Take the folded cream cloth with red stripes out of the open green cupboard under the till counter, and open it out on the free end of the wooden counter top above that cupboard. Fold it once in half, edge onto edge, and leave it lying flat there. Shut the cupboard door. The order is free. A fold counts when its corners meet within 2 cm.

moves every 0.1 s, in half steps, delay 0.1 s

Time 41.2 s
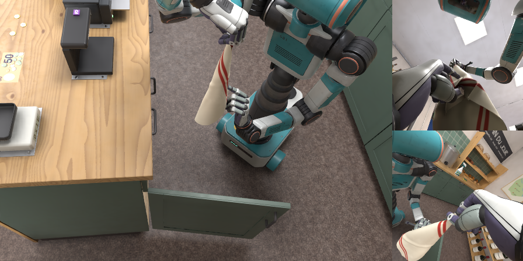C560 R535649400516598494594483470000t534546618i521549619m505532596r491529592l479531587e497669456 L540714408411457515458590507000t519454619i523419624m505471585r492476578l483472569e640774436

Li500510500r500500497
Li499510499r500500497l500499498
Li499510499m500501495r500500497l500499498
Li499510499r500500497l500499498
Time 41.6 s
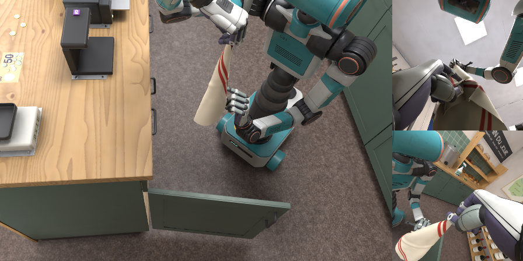C560 R535649400516599494594483470000t534546618i521549619m505532596r491529592l479531587e497669456 L540714408411457515458590507000t519452618i522432623m505471583r492476575l483472566e640774436

Li499509498m501501495r500499497l500499498
Li499509498m501501495r500499497
Li499509498r500499497
Li500509498m500501495r500499497
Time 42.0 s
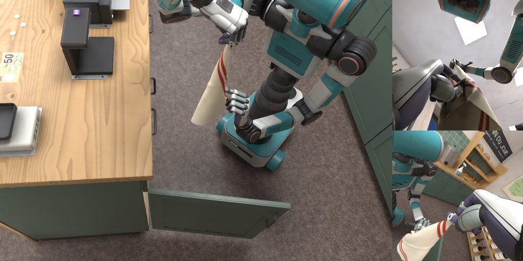C560 R535649400516599494594483470000t534546618i521549619m505532596r491529592l479531587e497669456 L540714408411457515458590507000t519452618i522437623m505471581r492475572l483471564e640774436

Li500509498r500499497
Li499509497r500499497
Li499509498m501500496
Lm501500496
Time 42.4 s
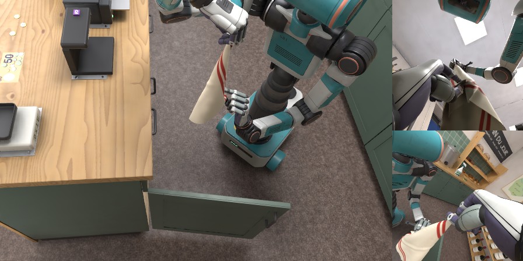C560 R535649400516599494594483470000t534546618i521549619m505532596r491529592l479531587e497669456 L540714408411457515458590507000t518453618i522438622m505471579r492474570l483471563e640774436

hold
Li499508498m500500496
Li499507498
hold
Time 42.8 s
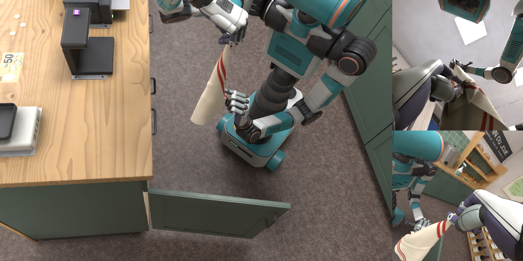C560 R535649400516598494594483470000t534546618i521549619m505532596r491529592l479531587e497669456 L540714408411457515458590507000t518454619i522439622m505471577r492474570l483471563e640774436

hold
Li499509497
hold
hold
R478508504501502502500e490490520 L503504488493510490500
